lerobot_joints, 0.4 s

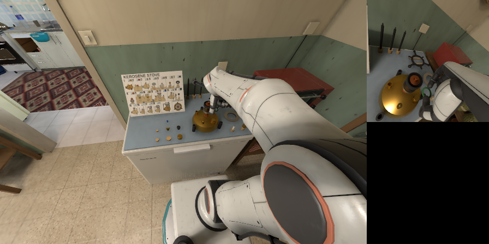R joints 6 -14 127 -48 51 49, 506 -119 197, -1 2 -100, 67 -74 -2, 15, tips 25 40 154, 25 90 157, 9 64 92, -15 60 82, -31 59 74. Torso joints 495. Base. Head -8 50. Camera 17 145 708, 64 -9 -77, -14 -99 0
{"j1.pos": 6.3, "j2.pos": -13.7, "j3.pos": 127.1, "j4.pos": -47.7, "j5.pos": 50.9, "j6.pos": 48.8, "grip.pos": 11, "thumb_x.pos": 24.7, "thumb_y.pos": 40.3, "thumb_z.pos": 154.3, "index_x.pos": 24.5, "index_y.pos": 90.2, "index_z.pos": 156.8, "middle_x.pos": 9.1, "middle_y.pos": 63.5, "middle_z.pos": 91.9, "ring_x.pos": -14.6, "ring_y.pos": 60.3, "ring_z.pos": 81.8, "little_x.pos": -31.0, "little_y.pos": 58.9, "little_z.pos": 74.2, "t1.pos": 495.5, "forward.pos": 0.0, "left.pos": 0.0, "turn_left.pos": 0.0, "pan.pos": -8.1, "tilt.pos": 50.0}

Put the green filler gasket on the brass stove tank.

{"j1.pos": 6.9, "j2.pos": -8.1, "j3.pos": 133.4, "j4.pos": -55.1, "j5.pos": 39.4, "j6.pos": 64.6, "grip.pos": 0, "thumb_x.pos": 23.7, "thumb_y.pos": 43.3, "thumb_z.pos": 154.3, "index_x.pos": 25.6, "index_y.pos": 86.3, "index_z.pos": 155.0, "middle_x.pos": 9.1, "middle_y.pos": 63.2, "middle_z.pos": 92.1, "ring_x.pos": -14.4, "ring_y.pos": 59.8, "ring_z.pos": 81.9, "little_x.pos": -30.5, "little_y.pos": 58.8, "little_z.pos": 74.1, "t1.pos": 495.5, "forward.pos": 0.0, "left.pos": 0.1, "turn_left.pos": 0.0, "pan.pos": -8.1, "tilt.pos": 49.9}
